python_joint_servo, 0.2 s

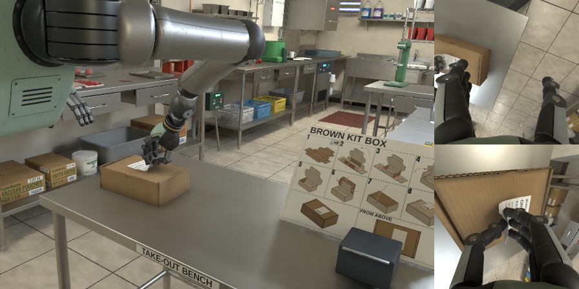R joints 89 22 -117 88 -32 8 69, 572 32 115, 8 52 -85, -1 85 52, 0, tips 0 -7 143, 23 4 144, 0 11 147, -23 7 145. L joints 97 67 -101 113 -75 8 56, 475 311 215, 4 -21 -98, -17 96 -21, 126, tips 0 76 145, 23 -74 147, 0 -74 147, -23 -74 147. Torso joints 814. Base. Camera -371 -724 546, 83 46 -30, 50 -87 5
right.servo_j([1.554, 0.392, -2.034, 1.537, -0.562, 0.138, 1.202])
right.gripper.move(0.000)
right.move_thumb(0.000, -0.007, 0.143)
right.move_index(0.023, 0.004, 0.144)
right.move_middle(0.000, 0.011, 0.147)
right.move_ring(-0.023, 0.007, 0.145)
left.servo_j([1.701, 1.175, -1.760, 1.973, -1.311, 0.135, 0.979])
left.gripper.move(0.126)
left.move_thumb(0.000, 0.076, 0.145)
left.move_index(0.023, -0.074, 0.147)
left.move_middle(0.000, -0.074, 0.147)
left.move_ring(-0.023, -0.074, 0.147)
torso.move(0.814)
base.move(0.000, 0.000, 0.000)

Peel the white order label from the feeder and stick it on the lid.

right.servo_j([1.618, 0.257, -2.071, 1.599, -0.707, -0.119, 1.351])
right.gripper.move(0.020)
right.move_thumb(0.000, -0.023, 0.144)
right.move_index(0.023, 0.017, 0.146)
right.move_middle(0.000, 0.020, 0.147)
right.move_ring(-0.023, 0.019, 0.146)
left.servo_j([1.699, 1.175, -1.761, 1.972, -1.308, 0.134, 0.977])
left.move_thumb(0.000, 0.075, 0.146)
torso.move(0.815)
